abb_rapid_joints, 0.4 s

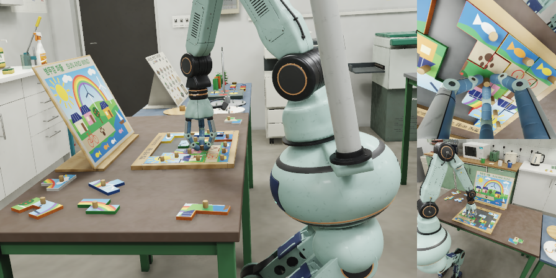R joints 32 14 136 16 23 -138, 253 -170 30, -1 2 -100, -2 100 2, 15, tips 0 -16 146, 14 8 146, -13 7 147. Torso joints 195. Base. Camera 96 1158 402, 10 -96 -26, -99 -9 -6
MoveAbsJ [31.6,13.7,136.2,16.1,22.6,-137.5], vmax, fine, tool0;
g_MoveTo 15.0;
Set_thumb [0.0,-15.7,146.1];
Set_index [14.4,7.6,146.3];
Set_middle [-12.5,7.4,146.5];
Set_torso [194.9];
Set_base [0.0,0.0,0.0];

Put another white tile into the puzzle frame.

MoveAbsJ [31.6,13.2,136.2,15.9,23.1,-137.2], vmax, fine, tool0;
g_MoveTo 23.8;
Set_thumb [0.0,-20.5,146.4];
Set_index [17.4,9.6,146.3];
Set_middle [-17.2,10.0,146.1];
Set_base [0.0,-0.2,0.0];
